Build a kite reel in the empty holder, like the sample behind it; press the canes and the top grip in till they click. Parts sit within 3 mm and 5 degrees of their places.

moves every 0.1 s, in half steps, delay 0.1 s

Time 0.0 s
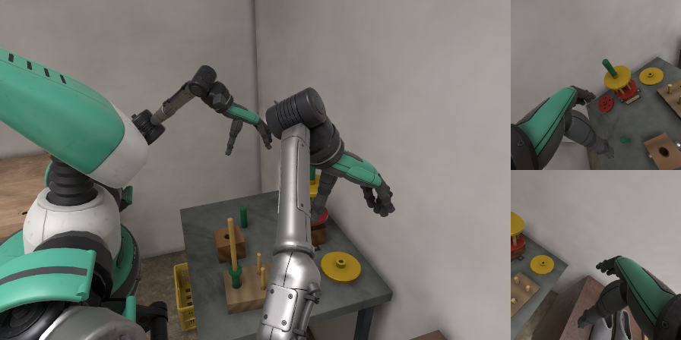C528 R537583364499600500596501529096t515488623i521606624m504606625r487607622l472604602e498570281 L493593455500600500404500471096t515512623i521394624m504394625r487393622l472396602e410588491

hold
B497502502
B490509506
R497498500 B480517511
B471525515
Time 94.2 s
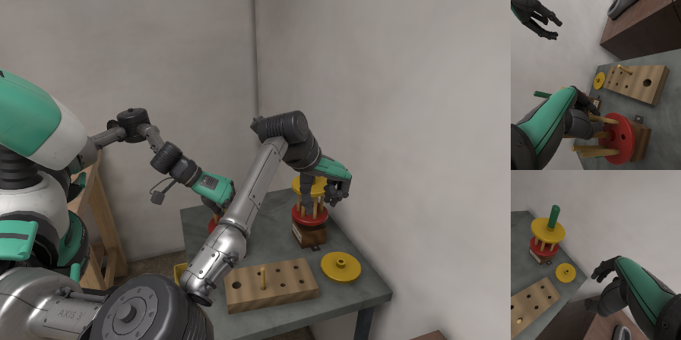C528 R531594386501600500584500554041t515519625i523574626m506575625r490540566l479539559e473572301 L476627423518594528407507536001t515465624i516442626m507456570r491460564l479461558e401586493

L496474502m499500503
L497460500m500499502
L500448500
L501446498500502500500
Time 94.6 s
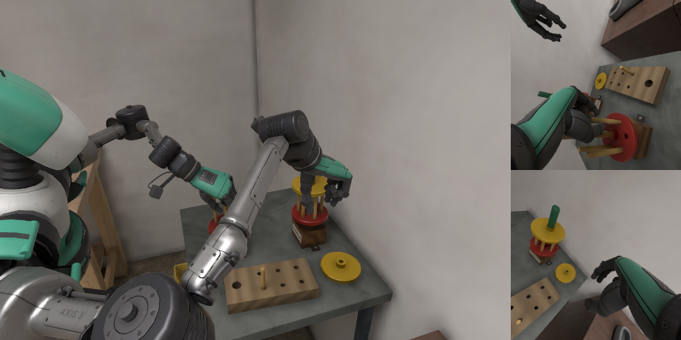C528 R531594386501600500584500554041t515519625i523574626m506575625r490540566l479539559e473572301 L476622424518594529407507536010t515471624i515436625m506457575r490460566l479461560e401582493

L504460490502508501500
L506482481502512501500
L510498477502516501500
L511504478499516502500
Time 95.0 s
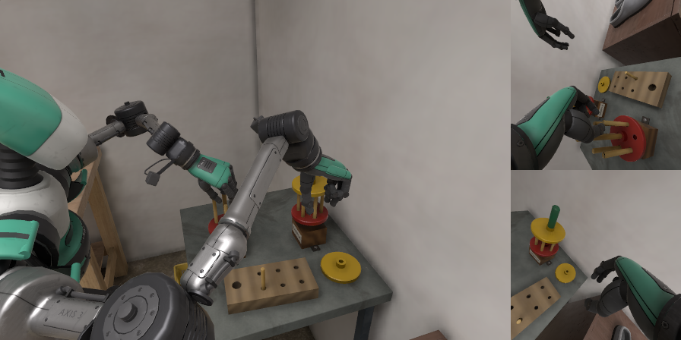C528 R531594386501600500584500554041t515519625i523574626m506575625r490540566l479539559e473572301 L476615422519594528409506540010t515471624i515436626m506456575r490460566l479461560e402580492

L514508475499516502500
L517514472502516501500
L524522460502518501500e529506482
L532530451502522501500e536508473
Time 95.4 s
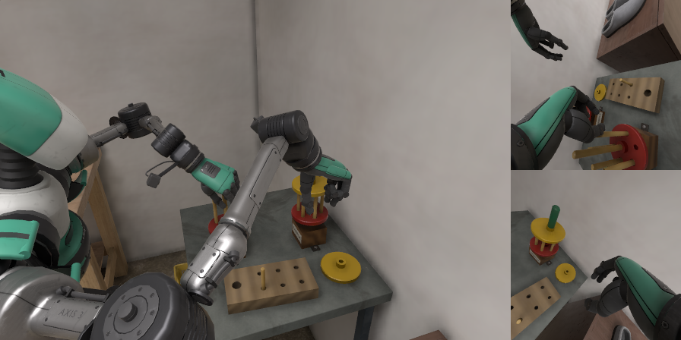C528 R531594386501600500584500554041t515519625i523574626m506575625r490540566l479539559e473572301 L480617416521594526415504552010t515471624i515436626m506456575r490460566l479461560e407581489

L544542437502528501500e547518464
L552552428502532501500e554522454
L550556430502530501500
L545548439503528500500
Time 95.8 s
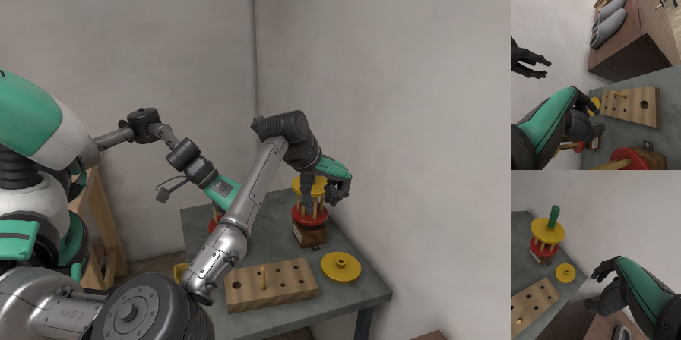C528 R531594386501600500584500554041t515519625i523574626m506575625r490540566l479539559e473572301 L487625405524594524424503565010t515471624i515436626m506456575r490460566l479461560e415584483

L535540454503524500500
L527530466500520500500
L521524473500518500500
L518522476500516500500
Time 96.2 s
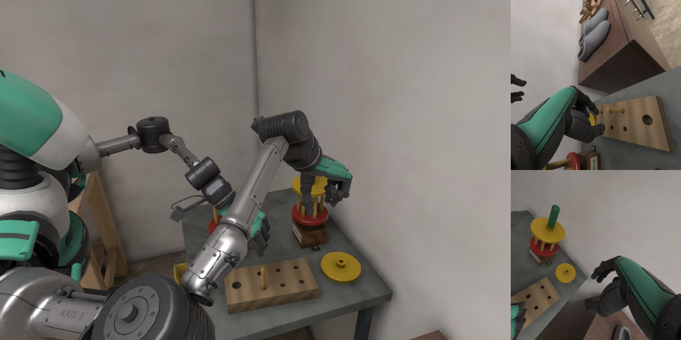C528 R531594386501600500584500554041t515519625i523574626m506575625r490540566l479539559e473572301 L495633394527594521437501577010t515471624i515436626m506456575r490460566l479461560e422588475

L516520479500514500500
L513516485500512500500
L507510492
L503502497
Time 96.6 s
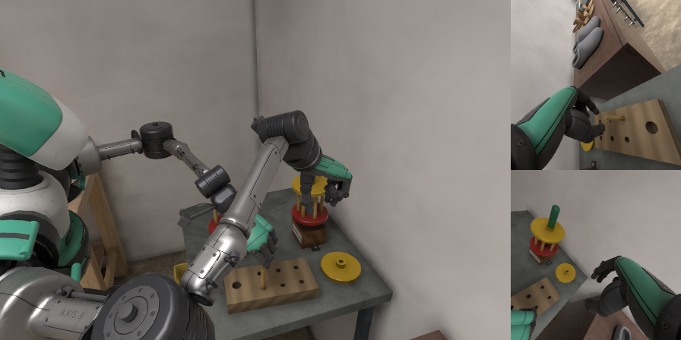C528 R531594386501600500584500554041t515519625i523574626m506575625r490540566l479539559e473572301 L499638390528594518446500584010t515471624i515436626m506456575r490460566l479461560e425591471

hold
hold
hold
L499512502500502500500
L497526500
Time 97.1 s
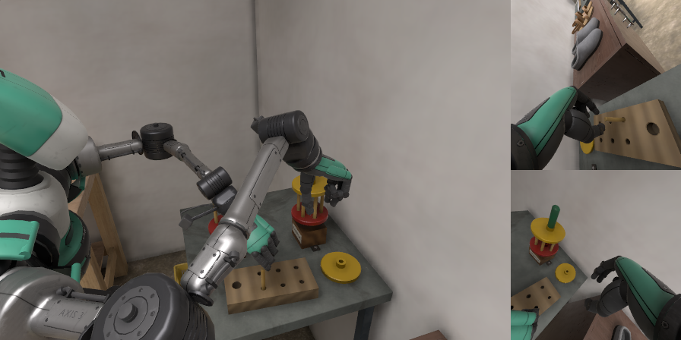C528 R531594386501600500584500554041t515519625i523574626m506575625r490540566l479539559e473572301 L499638389529594518446500584010t515471624i515436626m506456575r490460566l479461560e425591471

L497540500503502500500
L499542502t500497500i500503500e501512498
L500540500t500495500i500505500e500512500
L500532500t500495500i501506500e498512499
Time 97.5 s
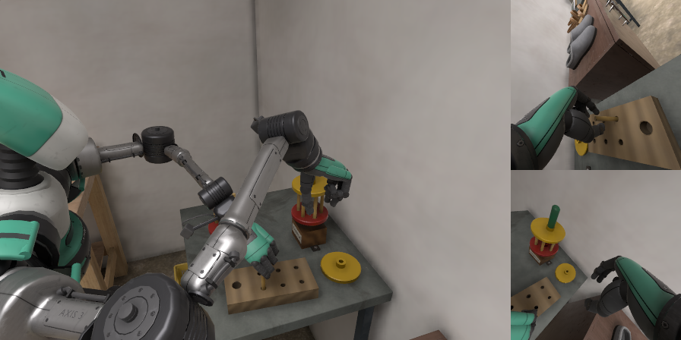C528 R531594386501600500584500554041t515519625i523574626m506575625r490540566l479539559e473572301 L499646390529594519447499585008t515469624i515437626m506456575r490460566l479461560e425594471

Lt500495500i501506500
Lt500496500i501506500
L498500499t500495500i501506500
Lt500497499i500504499m500500499l500500499
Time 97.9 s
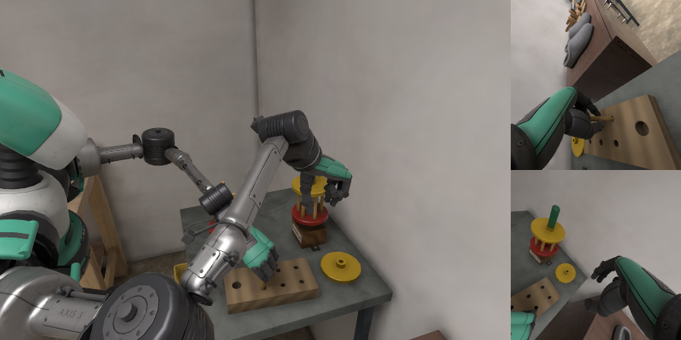C528 R531594386501600500584500554041t515519625i523574626m506575625r490540566l479539559e473572301 L499649389529594519447500585000t515465625i516443627m506456575r490460566l479461560e424595471

Li500503498m500500497r500500498l500500498
hold
Lm500500497r500500498l500499498
hold
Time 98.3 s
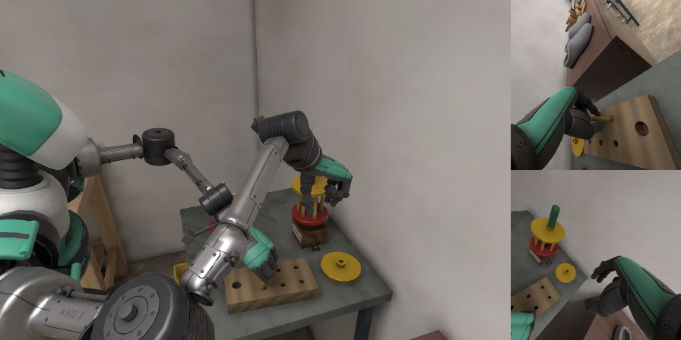C528 R531594386501600500584500554041t515519625i523574626m506575625r490540566l479539559e473572301 L499649389529594519447499585000t515465624i516443626m506456572r491460564l479461558e424595470

hold
L500484500
L500466500t501498499r499499499
L499448502
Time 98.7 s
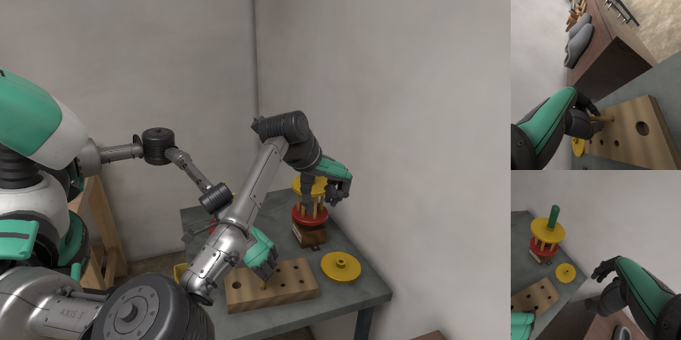C528 R531594386501600500584500554041t515519625i523574626m506575625r490540566l479539559e473572301 L499646389529594519447500585000t515465624i516443625m506456571r490460563l478460557e424594471

L493440505
L481430515500504500500
L464428532500506500500e473464537
L448432550500508500500e454468558
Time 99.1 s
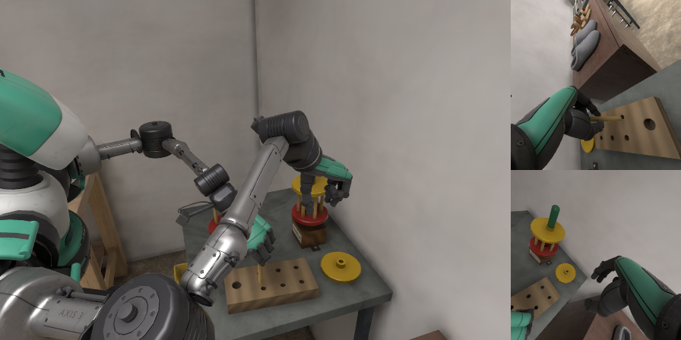C528 R531594386500600500584500554041t515519625i523574626m506575625r490540566l479539559e473572301 L497635391530594518448500586001t515465624i516443625m506456571r490459563l478460557e423590473

L435444565499508502500e439476567
L429458576499508502500
L426466579500508500500
L425478580502508501500
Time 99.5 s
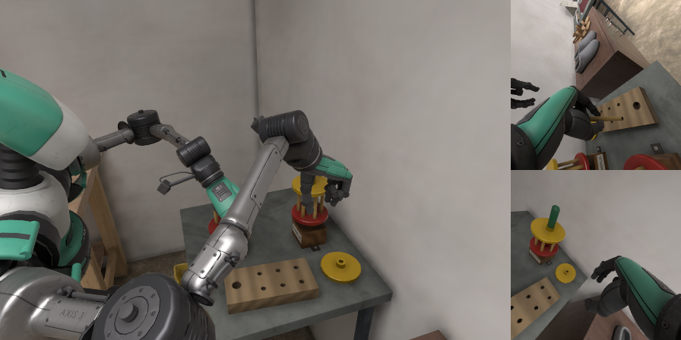C528 R531594386501600500584500554041t515519625i523574626m506575625r490540566l479539559e473572301 L484624405531594516453501588001t515465624i516443625m506456571r490459563l478460557e412585485

L426484582500508503500
L435490581500510503500e404502549
L441494576500510503500e408502539
L460496561502508501500
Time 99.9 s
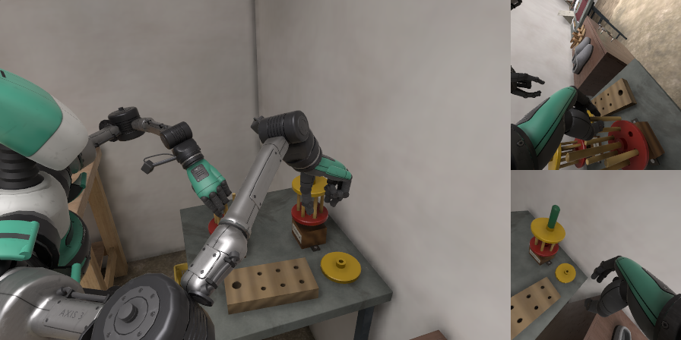C528 R531594386500600500584500554041t515519625i523574626m506575625r490540566l479539559e473572301 L469621423532594514459500591001t515465624i516443625m506456571r490459563l478460557e388586499

L477500541502506501500
L492502522
L499502507
hold
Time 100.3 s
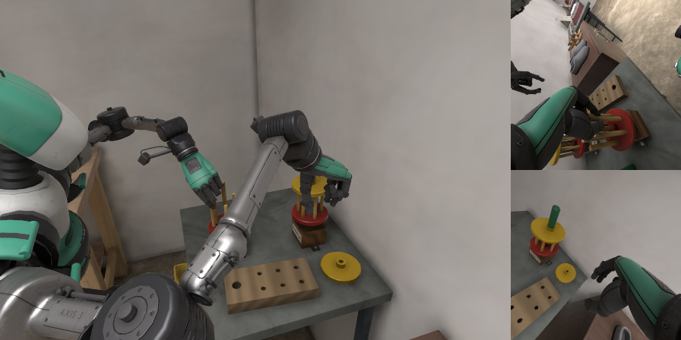C528 R531594386501600500584500554041t515519625i523574626m506575625r490540566l479539559e473572301 L466620428532594514462500592001t515465624i516443625m506456571r490459563l478460557e382587501

hold
hold
L500504500
L503508500
L504510498
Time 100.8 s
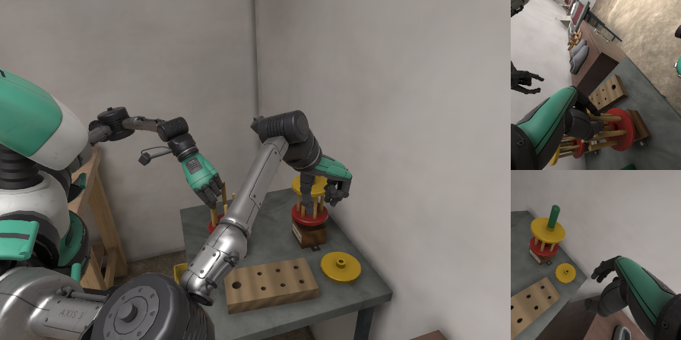C528 R531594386501600500584500554041t515519625i523574626m506575625r490540566l479539559e473572301 L466621428532594514462500592001t515465624i516443625m506456571r490459563l478460557e383587501

L507508498
L507508498
L506508500
L503508500
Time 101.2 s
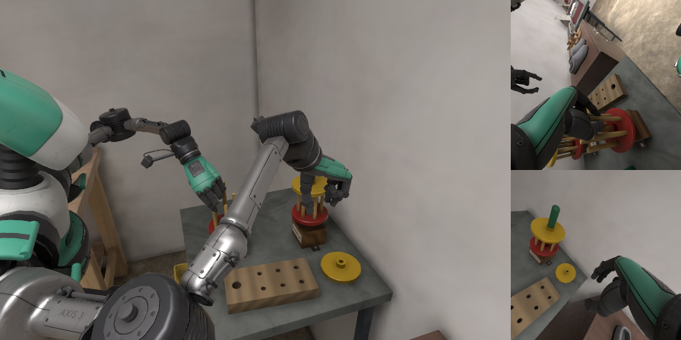C528 R531594386501600500584500554041t515519625i523574626m506575625r490540566l479539559e473572301 L468623428532594514462500592001t515465624i516443625m506456571r490459563l478460557e384588501

L500506500
L497508497
L493508496498500499500
L493506496
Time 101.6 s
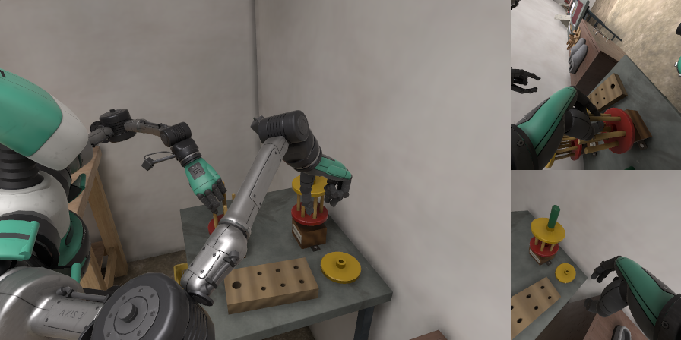C528 R531594386501600500584500554041t515519625i523574626m506575625r490540566l479539559e473572301 L467625427532594513462500592000t515465624i516443625m506456571r490459563l478460557e384588501

hold
L500502500
hold
hold
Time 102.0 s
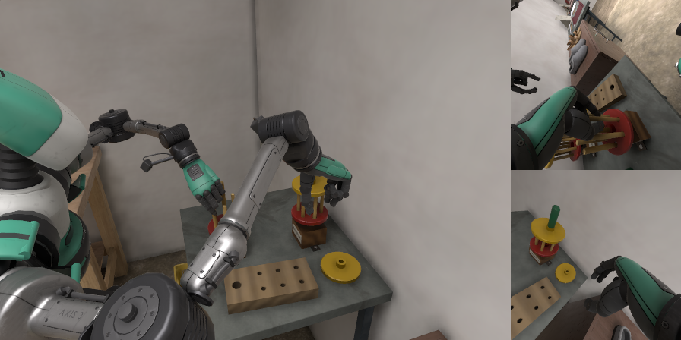C528 R531594386501600500584500554041t515519625i523574626m506575625r490540566l479539559e473572301 L467625427532594513462500592001t515465624i516444625m506456570r490459563l478460557e383589501

L500504497i500502500
L500508497t500498500i500501500
L500512497
L501514498r500500501
L501516498m500500502
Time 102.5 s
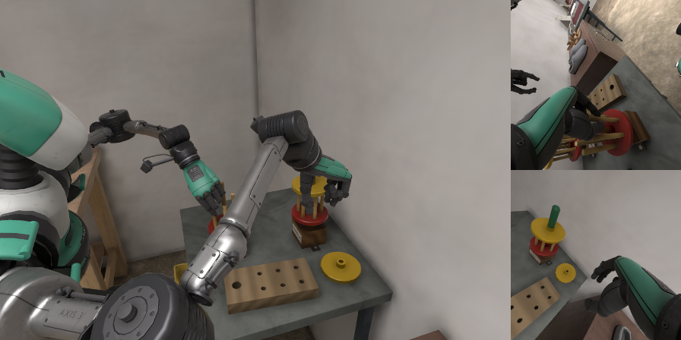C528 R531594386501600500584500554041t515519625i523574626m506575625r490540566l479539559e473572301 L467626427533594513462501592001t515466625i516444626m506456569r490459563l478460557e383589501

L501516498l501501501
L501518498
L501520498m500501504
hold
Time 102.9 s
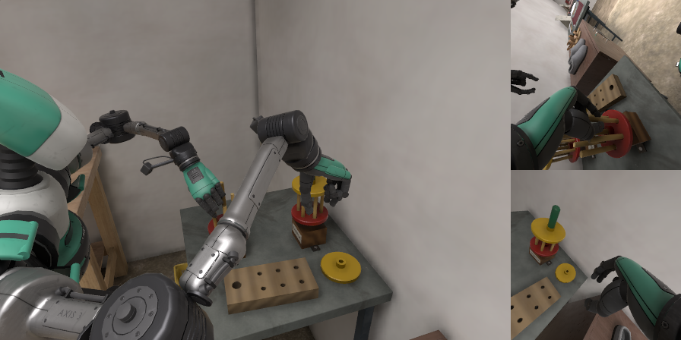C528 R531594386501600500584500554041t515519625i523574626m506575625r490540566l479539559e473572301 L467627426533594513462501592002t515467625i516444625m506456568r490459564l479461558e383589501

hold
hold
R506512505 L503512503
R512528513 L504510501t501497499m500500503
R521554524 L504506501t501498499i500499500r500500501
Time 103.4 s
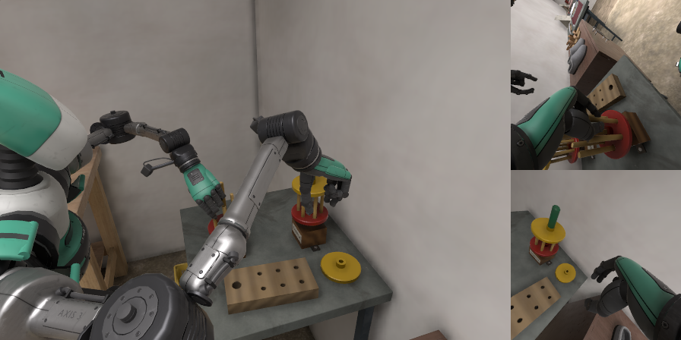C528 R531595387501600500584500554041t515519625i523574626m506575625r490540566l479539559e474573302 L467628426533593513462501592002t515467625i516445625m506456568r490459564l479461558e384590501

R528572532 L502498504i499497500l500500501
R534584537 L499492504t500503500i499492500r500500502l500500502
R537588540 L499484504i499492500m500500503
R535592542 L499472502t500504500m500500503
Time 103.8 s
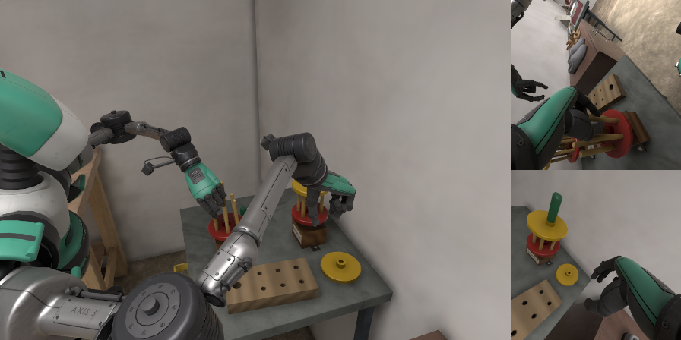C528 R536608392500600500584500554041t515519625i523574626m506575625r490540566l479539559e476577306 L467627426532594513462500592004t515467624i516441625m506456571r490459565l479461559e384590501

R534592540 L499460502t500502500e501480498
R534592540 L496448502m500500502e501474498
R535592542 L492442506499498502500
R535594542 L485452514499494504500
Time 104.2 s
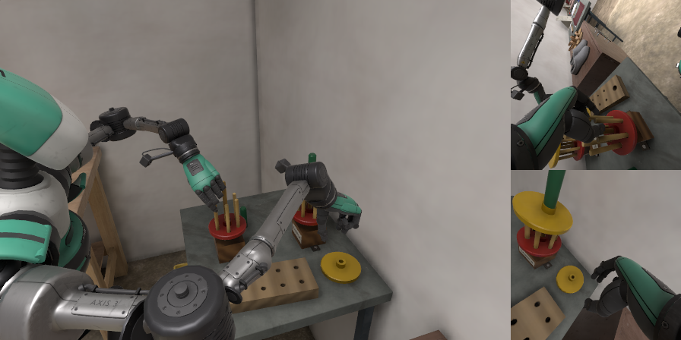C528 R543626400500600500584500554041t515519625i523574626m506575625r490540566l479539559e479583314 L467620427532594513462500592010t515471625i515436625m506456574r490459566l479461560e384586500

R535592542 L482468521499490504500
R531588538 L482484524498486506500
R528578532 L485492527496482507500
R521558524 L488496532495480509500
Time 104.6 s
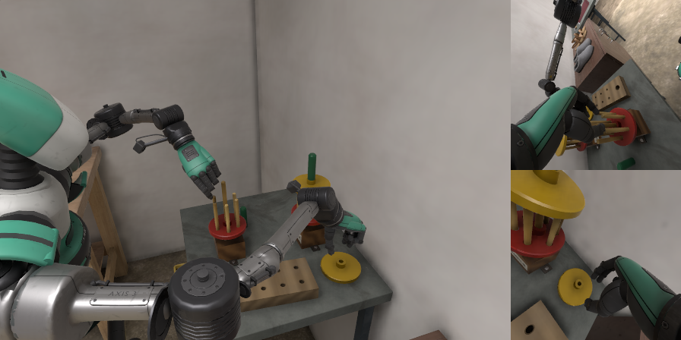C528 R551647409500600499584500554040t515519625i523574626m506575625r490540566l479539559e480593329 L463612431528595514455500589010t515471625i515436625m506456574r490459566l479461560e379584502

R514538515 L494500537495480509500
R506516508 L498504538496480507500
R502506501 L501508538496480507500
R500500500 L506512539495482506500
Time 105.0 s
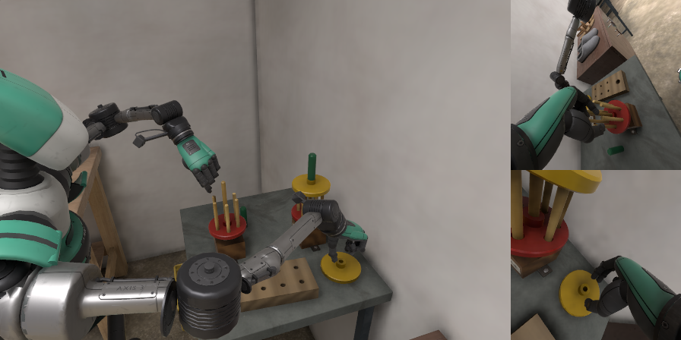C528 R554654412500600500584500554040t515519625i523574626m506575625r490540566l479539559e480595333 L462613439521597514442500582010t515471625i515436625m506456574r490459566l479461560e375584502

L509514542495482506500
L512516545495482506500
L513520549493480508500
L519524557493476508500
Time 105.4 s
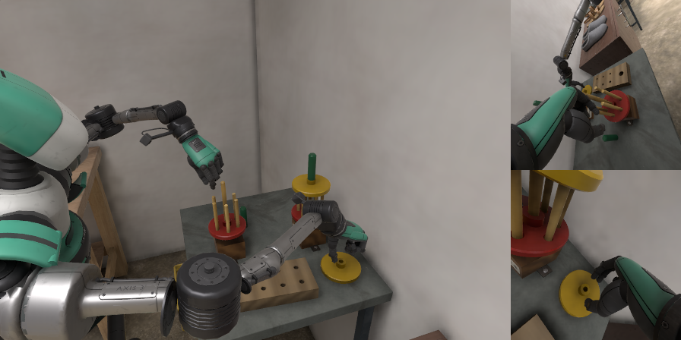C528 R554654412501600500584500554040t515519625i523574626m506575625r490540566l479539559e480595333 L464615446515598513434500575010t515471625i515436625m506456574r490459566l479461560e372585503

L523528562492474509500
L524528558492474506500e494502500
L520528550492476506500
L518522540493480505500
